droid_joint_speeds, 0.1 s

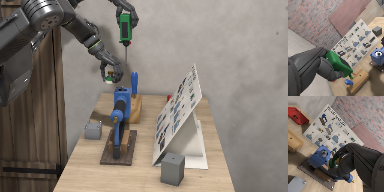R joints 132 9 -114 110 87 -67 100, 457 49 1053, -1 -1 -100, 100 1 -1, 31, tips 13 14 105, 18 58 106, 3 59 105, -11 52 102, -23 53 92. L joints 148 60 -115 103 105 -77 32, 485 267 1217, 0 -4 -100, -99 17 0, 36, tips 13 -17 104, 18 -65 106, 3 -66 105, -10 -59 102, -23 -61 92. Torso joints 679. Base. Camera 661 -1251 1463, -6 94 -34, 100 7 2

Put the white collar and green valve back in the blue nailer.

[-0.36, -0.21, -0.08, -0.26, -0.30, 0.03, 0.14, 0.79, 0.000, 0.000, 0.000, 0.000, 0.000, 0.000, 0.000, 0.000, 0.000, 0.000, 0.000, 0.000, 0.000, 0.000, 0.000, 0.01, -0.01, 0.00, 0.02, 0.00, -0.01, 0.02, 0.74, 0.000, 0.000, 0.000, 0.000, 0.000, 0.000, 0.000, 0.000, 0.000, 0.000, 0.000, 0.000, 0.000, 0.000, 0.000, 0.000, 0.000, 0.000, 0.00]
